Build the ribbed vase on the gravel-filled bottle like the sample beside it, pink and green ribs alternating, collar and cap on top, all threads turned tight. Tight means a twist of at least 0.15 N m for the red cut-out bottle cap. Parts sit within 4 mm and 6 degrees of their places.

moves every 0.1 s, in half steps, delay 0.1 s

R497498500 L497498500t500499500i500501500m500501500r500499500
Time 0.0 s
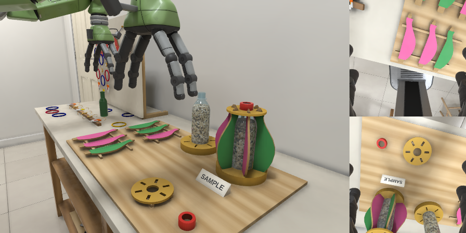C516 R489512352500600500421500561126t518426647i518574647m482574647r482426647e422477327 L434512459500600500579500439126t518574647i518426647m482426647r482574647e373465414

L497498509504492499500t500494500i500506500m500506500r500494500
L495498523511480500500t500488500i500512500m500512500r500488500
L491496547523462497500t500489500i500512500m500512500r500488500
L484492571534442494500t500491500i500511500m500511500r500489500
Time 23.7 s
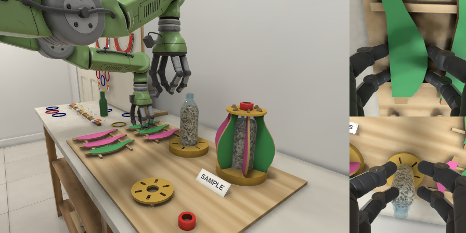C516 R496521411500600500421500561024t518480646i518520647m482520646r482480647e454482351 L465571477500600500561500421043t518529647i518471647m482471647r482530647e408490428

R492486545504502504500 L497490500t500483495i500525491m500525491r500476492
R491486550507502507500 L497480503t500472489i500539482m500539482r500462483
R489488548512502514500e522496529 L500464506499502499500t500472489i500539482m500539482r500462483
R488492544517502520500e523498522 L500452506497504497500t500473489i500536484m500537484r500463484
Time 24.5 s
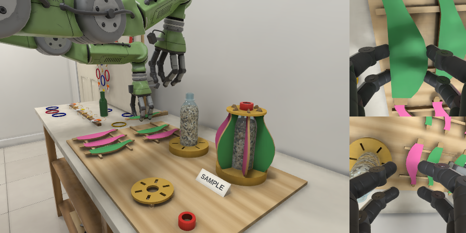C516 R491518431479596517426473562024t518480646i518520647m482520646r482480647e462483361 L467560477508600495550491414038t519527646i518473646m482473646r482527646e404488428

R488498536522502524500 L518498456481552462500
R489498528519500521500 L516498454484554456500
R490498519514500514500 L516492454487554454500
R495498511510502510500e504506501 L515484456489552451500e475528500
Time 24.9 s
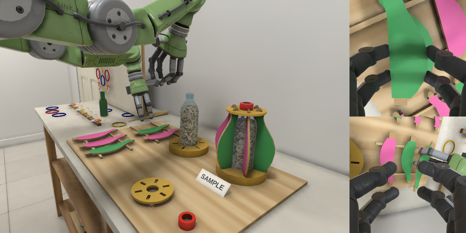C516 R488517439463588530433453557024t518480646i518520647m482520646r482480647e466488362 L471559467529592476509472404038t519527646i518473646m482473646r482527646e398493427

Re506510503 L511478457492548448500e486518500
R497500500 L508474460495546445500
R496502501 L507466465498544442500
R494510503 L501464467499540441500
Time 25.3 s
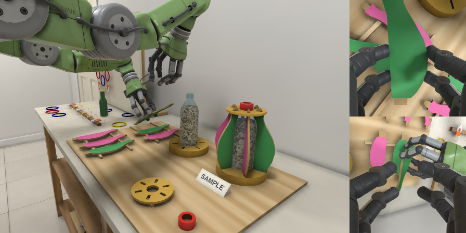C516 R487518441461586533435449556024t518480646i518520647m482520646r482480647e466489362 L475554458550576458464474410038t519527646i518473646m482473646r482527646e393497426

R489518506 L498462473502534443500
R486528509 L497466480504528450500
R485532510 L496474485504520465500
R485530510 L496482490502512477500
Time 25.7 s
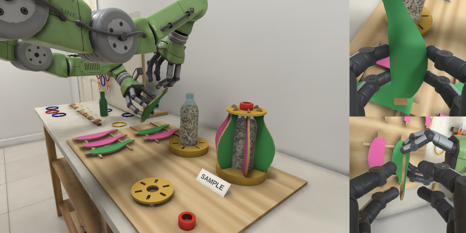C516 R485522442461586533435449556024t518480646i518520647m482520646r482480647e465492363 L475546453564555446438495421038t519527646i518473646m482473646r482527646e389500425

R487522507 L497490494500506489500
R492514503
R496506501
hold
